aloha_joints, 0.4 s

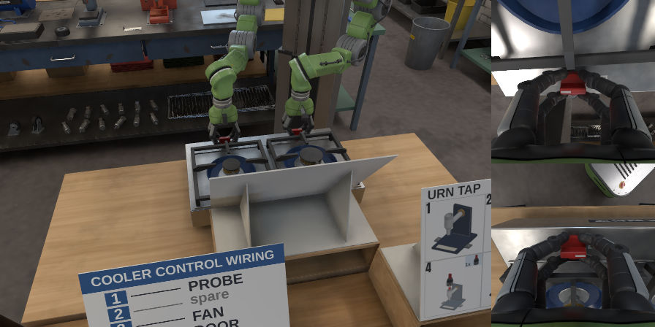R joints -18 -8 63 47 134 128 22, 504 -57 107, 1 1 -100, -66 75 0, 12, tips 20 -13 145, 18 15 145, -18 16 145, -18 -15 145. L joints -13 -54 76 83 130 133 -91, 336 142 107, -1 1 -100, 58 -81 -1, 14, tips 20 14 145, 18 -15 145, -18 -15 145, -18 15 145. Torso joints 772. Base. Camera 1320 511 880, -64 -38 -66, -50 86 -1
[-0.221, -0.947, 1.328, 1.445, 2.275, 2.330, -1.594, 0.11, 0.020, 0.014, 0.145, 0.018, -0.015, 0.145, -0.018, -0.015, 0.145, -0.018, 0.015, 0.145, -0.319, -0.134, 1.107, 0.822, 2.347, 2.233, 0.377, 0.09, 0.020, -0.013, 0.145, 0.018, 0.015, 0.145, -0.018, 0.016, 0.145, -0.018, -0.015, 0.145, 0.772, 0.000, 0.000, 0.000]

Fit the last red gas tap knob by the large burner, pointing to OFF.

[-0.221, -0.958, 1.340, 1.454, 2.270, 2.342, -1.601, 0.00, 0.019, -0.006, 0.135, 0.018, 0.016, 0.129, -0.018, 0.017, 0.128, -0.018, -0.016, 0.128, -0.319, -0.144, 1.121, 0.830, 2.344, 2.244, 0.371, 0.00, 0.018, 0.008, 0.134, 0.018, -0.017, 0.128, -0.018, -0.015, 0.129, -0.018, 0.016, 0.128, 0.773, 0.000, 0.000, 0.000]
